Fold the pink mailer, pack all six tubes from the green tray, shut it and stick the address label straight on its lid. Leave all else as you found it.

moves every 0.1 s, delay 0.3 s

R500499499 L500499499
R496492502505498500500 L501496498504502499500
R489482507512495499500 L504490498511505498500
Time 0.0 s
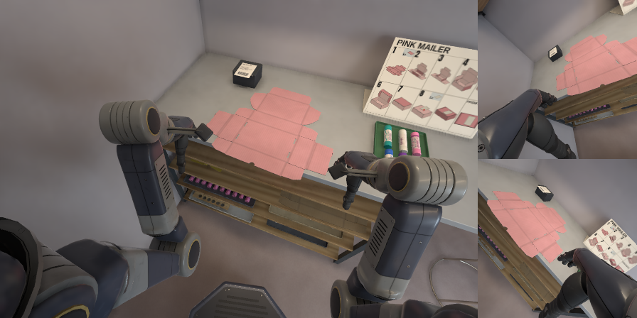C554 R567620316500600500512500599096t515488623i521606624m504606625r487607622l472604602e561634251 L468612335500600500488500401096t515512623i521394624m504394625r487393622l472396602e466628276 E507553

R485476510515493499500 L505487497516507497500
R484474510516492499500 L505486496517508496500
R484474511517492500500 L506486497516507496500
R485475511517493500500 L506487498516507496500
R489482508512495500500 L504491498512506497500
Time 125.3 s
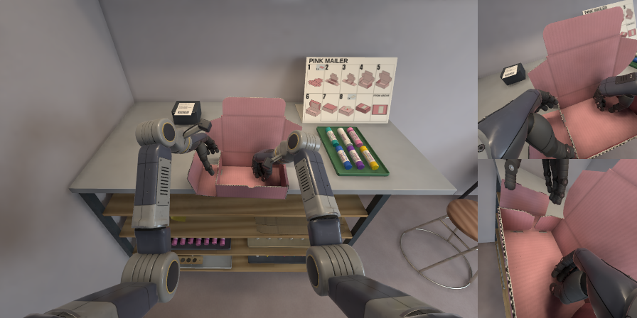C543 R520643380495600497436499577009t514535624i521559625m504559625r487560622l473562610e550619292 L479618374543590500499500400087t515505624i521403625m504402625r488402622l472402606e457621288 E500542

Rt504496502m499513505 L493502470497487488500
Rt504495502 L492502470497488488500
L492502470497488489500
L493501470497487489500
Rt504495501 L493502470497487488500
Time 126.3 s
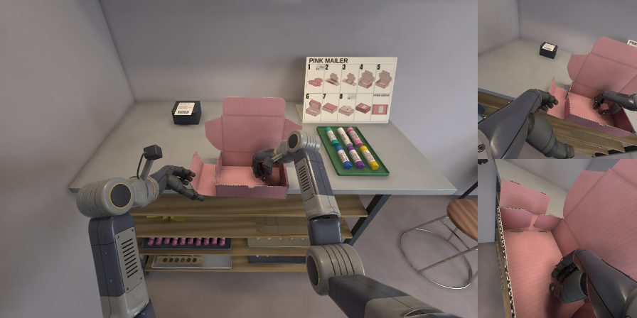C543 R521643380495600497436499577010t515535624i521559625m504560625r487560622l473562610e550619292 L470615343573564523543483411086t515504624i521403625m504402625r488402622l472402606e456637258 E500542

Rt501496501 L503527499509492487500
L504527499509492486500
L504528500509493486500
Rt500497501 L504529500509493487500
L504529500508493487500
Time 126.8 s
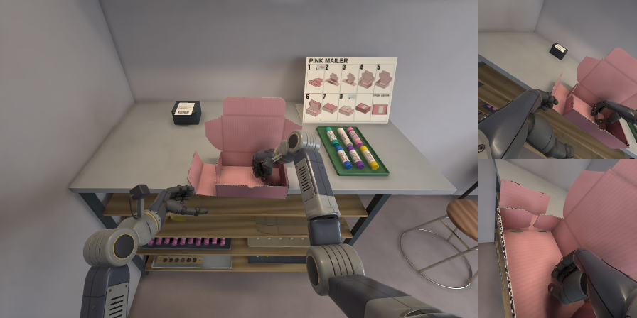C543 R521643380495600497436499577012t517533625i521559625m504560625r487560622l473562610e550619292 L471625339581541542552481417086t515504624i521403625m504402625r488402622l472402606e447639227 E500542

Rt499497501 L503528502506494491500e482494491
L502527503504497495500e478496501
Rt498497501 L501522503503499497500
L500518503
Rt498497500 L500516502501499499500
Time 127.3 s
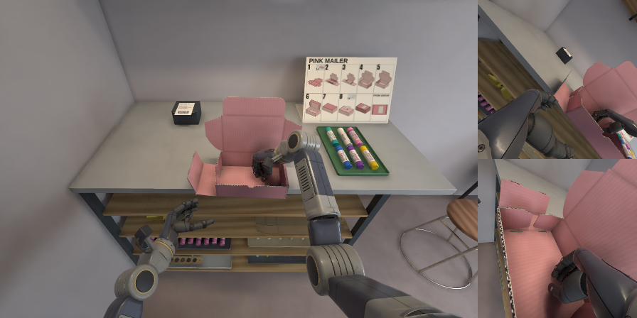C543 R521643380495600497436499577011t517534625i521559625m504560625r487560622l473562610e550619292 L473640340582515556558481421086t515504624i521403625m504402625r488402622l472402606e438634213 E500542

Rt497497500 L500512502501499499500
L500505502
L500501501
Rt496498500m500512505
hold
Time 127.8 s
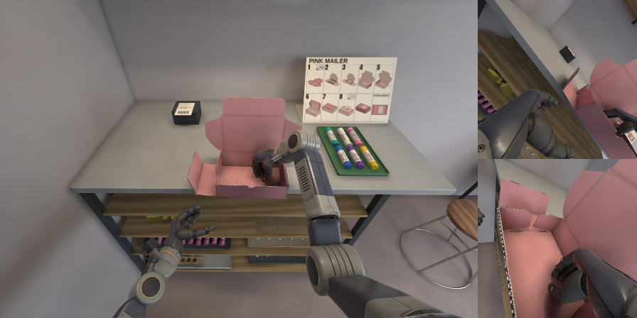C543 R521643380495600497436499577012t517533625i521559625m504560625r487560622l473562610e550619292 L474650341581510558558481421086t515504624i521403625m504402625r488402622l472402606e422632219 E500542

Rt496499500 Lt518512497m500491500r500494500l500493496
Lt518521494i500499501
Lt517522492r500494500
Lt516518489i500497500r500495500
Rt497500500 Lt518514488i500493498r500497500
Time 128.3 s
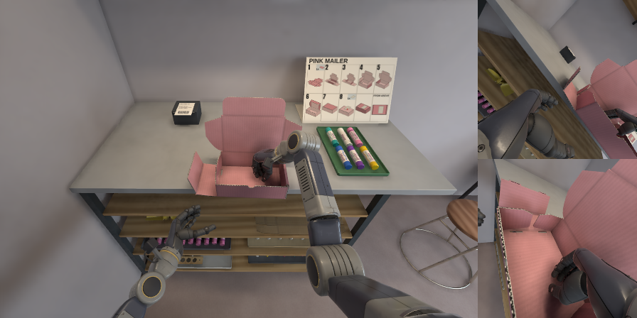C543 R521643380495600497436499577012t515533624i521559625m504560625r487560622l473562610e550619292 L473650342581510558558481421089t519506624i521403625m504401625r488401622l472401605e422632219 E500542

Lt519510489
Lt518503491
Lt515501493
Rt498500500 Lt515501491
Lt515499491
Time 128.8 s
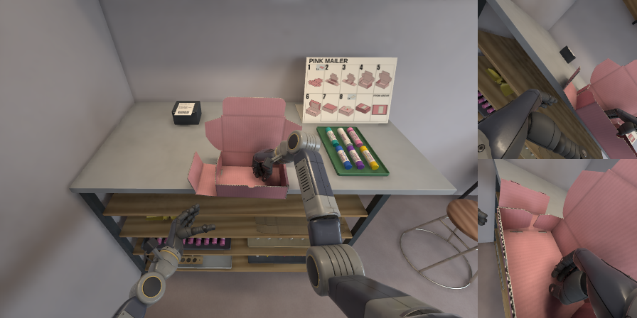C543 R521643380495600497436499577012t515533624i521559625m504560625r487560622l473562610e550619292 L473650342581510558558481421096t550530610i521395625m504394625r487393622l473397603e422632219 E500542

Rt498501500 Lt515500490
Lt513498491
Lt512498490
L501500504t515498485
L503499514t519494482
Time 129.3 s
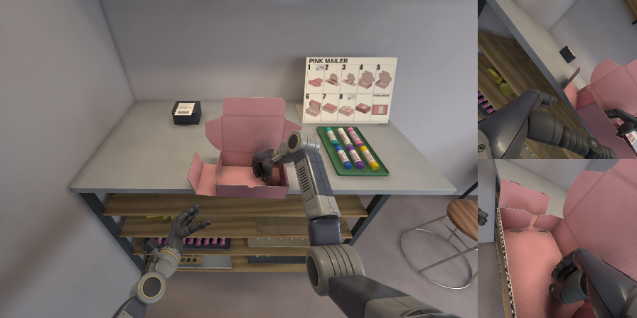C543 R521643380495600497436499577012t515533625i521559625m504560625r487560622l473562610e550619292 L473650342581510558558481421096t575528599i521394624m504394625r487393622l472397603e422632219 E500542

Rm500511504 L503498521t520492479
L504497522t517492479
L503495517t512495480
L501490509t509498479
Rt499501499 L500487503t507499478
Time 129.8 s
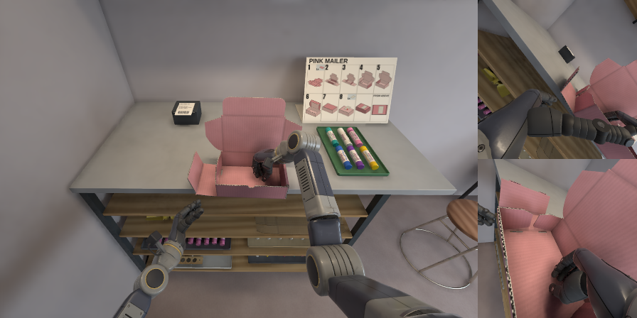C543 R521643380495600497436499577011t515534625i521559625m504560625r487560622l473562610e550619292 L474649347581510558558481421096t602517578i521394624m504394625r487393622l472396603e428635222 E500542

Rm500510504 L500486501500501500500t506496478
L502484500501503500500t505495480i501500500l499499500
Rt499501500 L503484499501504500500t503494484
Rm499510505 L504485499500504500500t502496490i502501500
L505485500500504500500i503501501
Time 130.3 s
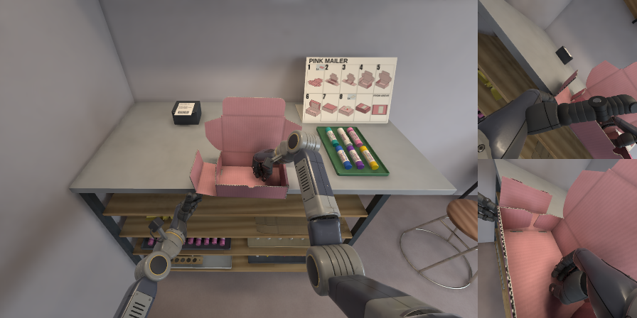C543 R521643380495600497436499577011t515534624i521559625m504560625r487560622l473562610e550619292 L475644352582510557558481420096t618506547i520394624m504394625r487393622l473395602e438638225 E500542

L507486502500505501500i504502501l501500501
Rm500509505 L509487504500505501500i504508503
Rt500502500 L509488506500505500500i504508503l501500500
L507488510499505500500i502509503
L506489513498504500500i500503501
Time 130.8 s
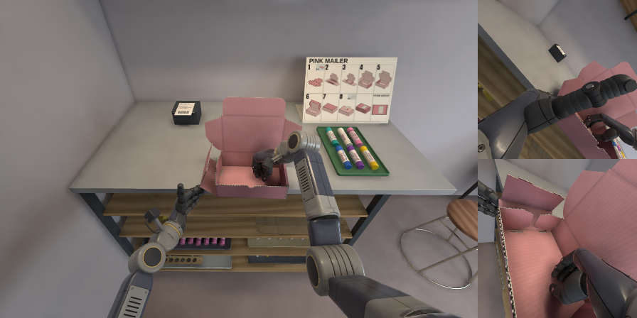C543 R521643380495600497436499577011t514534624i521559625m504560625r487560622l473562610e550619292 L478636352586510550551481416090t622498532i521393624m504394625r487393622l471395602e441639227 E500542

L506491515498503500500i497497499
L507494517i495490496
L508496518i494486494
Rt501502499 L507498515i495486493
Rm500510504 L504499508i499487494
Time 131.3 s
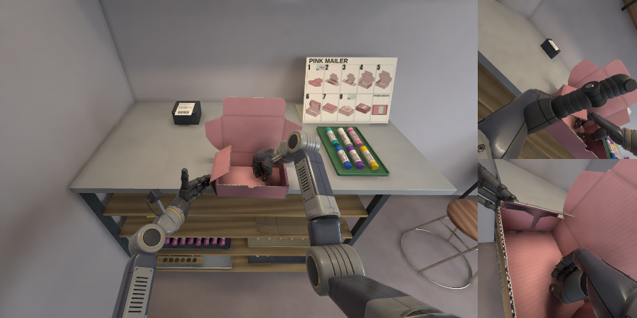C543 R521643380495600497436499577011t514534625i521559625m504560626r487560622l473562610e550619292 L481630357589511543545479413086t622498532i522400626m504394625r487393622l471397603e452640236 E500542

L502500502500501500500i503494498
Rt500499500 Li504504502m501502501
Li503509504m502503501
Rt500498501 L501500506500500500500i502508504m502504502
L502500517500499500500m502505501
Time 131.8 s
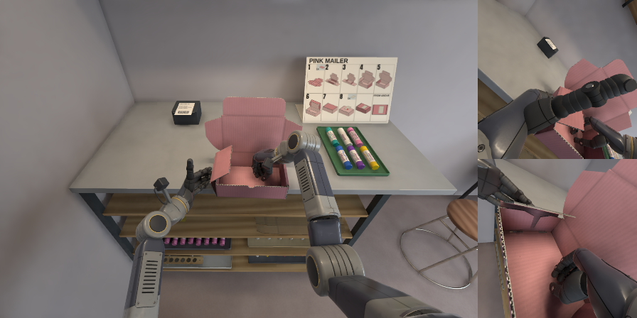C543 R521643380495600498436499577009t515536624i521559625m504559625r487560622l473562610e550619292 L483629363590511543544479413095t622498532i518384619m503393625r487393622l471397603e458640243 E500542

L502501526i501502501m500503501
Rt500497501 L503501529500499500500i500502501m499501500e522492529
L502500530500498500500m498498499
Rt500496501 L503501529500498500500m497496498
Rm499511505 L502501529500498501500m498494498
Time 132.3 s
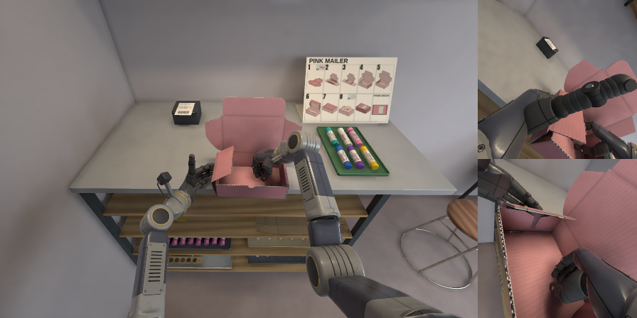C543 R521643380495600498436499577009t515536624i521559625m504559625r487560622l473562610e550619292 L484629370589511543545479413088t622498532i521393624m505396626r487393622l471397603e462638250 E500542

L503500529500497501500m500497499
Rt500495501 L505500524500497500500i500502501m501500501
L510500515500497500500m502502501
L514500507500497500500i500503501m501502501
Rt500494501 L516500501500497500500
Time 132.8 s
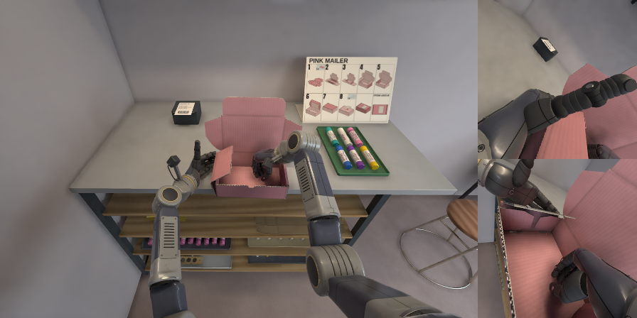C543 R521643380495600497436499577009t515536624i521559625m504559625r487560622l473562610e550619292 L485629386588512547548479415091t622498532i521394624m502391624r487393622l471397603e470632265 E500542

L514501496500497500500i500501500m500501500
L508501491499496500500i499501500
Rm500512505 L505501489499497500500i498504501l500499500
Li497508503r500502501l497500500
Rt500497501 Li496508502r500504501l495502501
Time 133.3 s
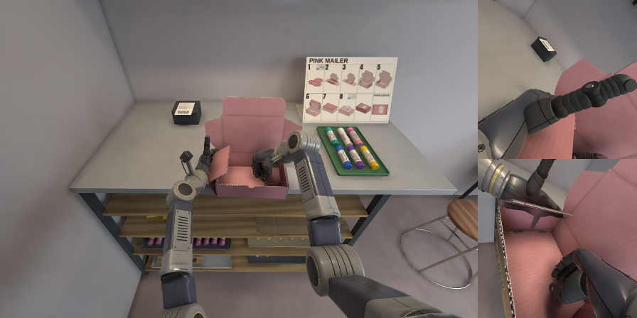C543 R521643380495600497436499577010t515535624i521559625m504559625r487560622l473562610e550619292 L491628390585511552553480418089t622498532i522394624m504393625r488393621l471397603e474631265 E500542

Li496508502r500505502l495503502
Rm500513505 Li497508502r500506502l500501501
Rt501498501 Li498508502l503502502
Rm500514505 Li500508502r500504501l505502501
Rt501499501m499513505 L504502498i501508502r500503500l505502501
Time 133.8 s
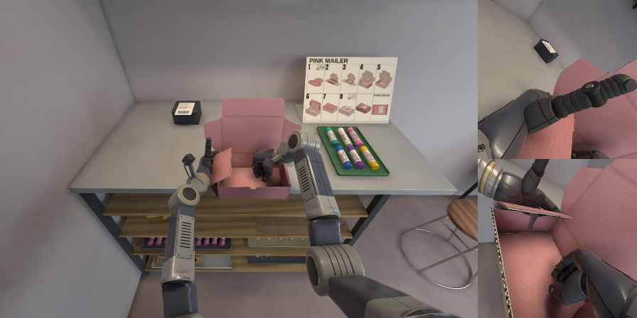C543 R521643380495600497436499577012t515532624i521559625m504559625r487560622l473562610e550619292 L491628388583512555556480420088t622498532i520397625m504394625r487393622l467397603e474632263 E500542

Rt500500501m499513505 Li502508502r500501499l504503502
Li502508502r501498499l501503502
L502501497500499500500r501496499l497502502
Rt501500500 L497501495500497500500i499508502r500495499l495502501
Rt501501500 L492501493499496501500i498507502r500498500l495499500
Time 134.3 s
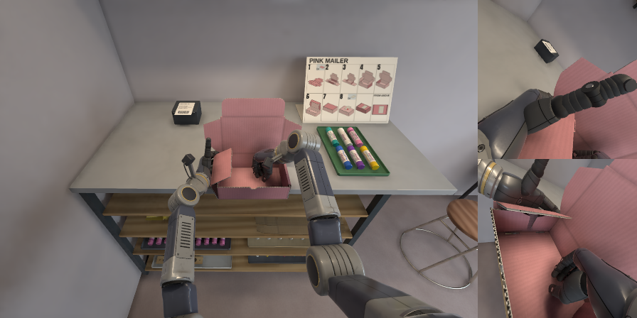C543 R521643380495600497436500577012t515532625i521559625m504560626r487560622l473562610e550619292 L491629388583512555556479420086t622498532i522400626m504394625r487396622l471398604e474632263 E500542

L489501492499497502500i496505501r499501501l496499500
Rt501502499m499511504 L490502490500499503500i495499499l502496498
Rt501503499 L492504488499500503500i494492497l505497498
Rm499510504 L496504486499500503500i495486495l506497498
Rt501505498 L499504485499501503500i497487495
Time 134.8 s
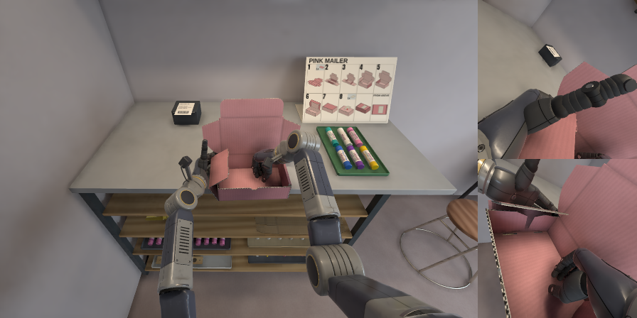C543 R520643380495600497436499577014t515532626i521559625m504561626r487560622l473562610e550619292 L486628386580514558560481422085t622498532i521403627m504394625r488392621l465399604e474633260 E500542

Rm499510504 L502504486499501502500i500488494
Rt500505498 L505503490499500502500i503494498m500503501r501503500
Rm499511505 L508503494498501503500i505502502m500505502r501505500
L510503496498501503500i504505503m500508503r501507501
L509502497499501503500i503505503m500508502r499509502
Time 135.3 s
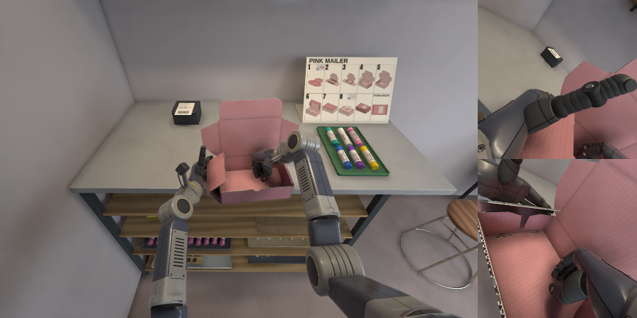C543 R520643380495600497436499577010t516534624i521559625m504559625r487560622l473562610e550619292 L485630379580519558560484422095t622498532i519386621m504391624r487391621l471397603e470636254 E500542

Rt500501501m499513506 Lr498510503
Rt500500501 L503502498i501501501m500503500r497510504
Rm499514506 Li502501501m500499498r497509504
Lm500495497r497508504
Rt500499500m499515505 Li502502501m499491496r498507503
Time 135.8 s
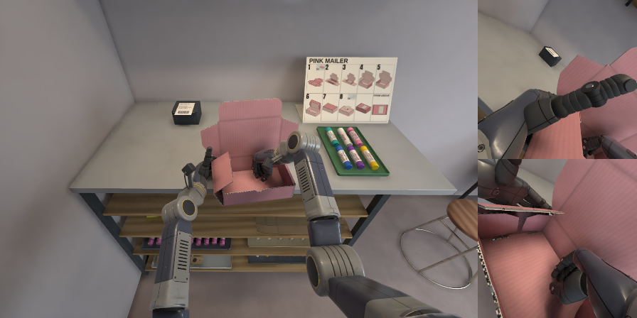C543 R521643380495600497436499577008t515536624i521559625m504558625r487560622l473562610e550619292 L488630378579523557560487421089t622498532i525390623m504398627r488394621l471397603e471636253 E500542

Rt500498501m499515506 Li502502501m499495499r500507501
L502502499499500499500i502502501m500499501r501503499
Rm499516506 L500500502499496497500i502502501m500503502r503498497
Rt499497501 L497498506500491495500i502502501r503498497
L493497508501490495500i502502501r503498498
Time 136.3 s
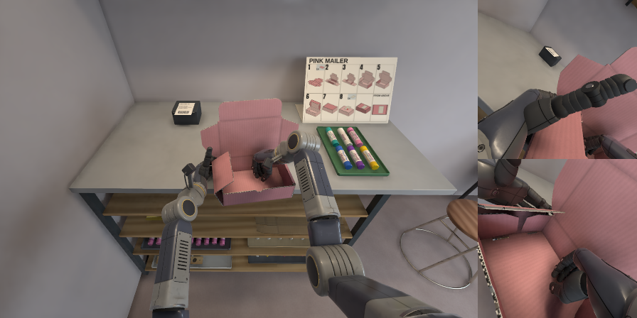C543 R521643380495600497436499577008t515536624i521559625m504558625r487560622l473562610e550619292 L488630378579523557560486421092t622498532i529392623m504390623r486394623l471397603e471636253 E500542

Rt499496500m500516505 L490497507501491495500i502502501r501500500
L483498502501493494500i502502501r499501501
Rt499495501m500517506 L477499497501496494500r498501502
L472500489501498496500i501500500
Rt498495501m499517506 L472502482
